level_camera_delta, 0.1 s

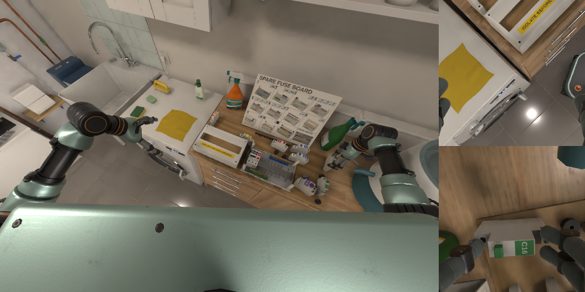R 583 684 301, -1 100 1, -55 0 -83, 58, tips 0 -38 145, 12 37 147, -12 37 146. L -260 503 326, 33 88 34, 29 25 -92, 126, tips 0 75 145, 12 -74 147, -12 -74 147. Base. Camera 760, 0 87 49, 100 0 0

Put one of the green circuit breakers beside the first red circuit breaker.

R500500500500500500492t500503500i500497500m500498500 L500500500 B500500500
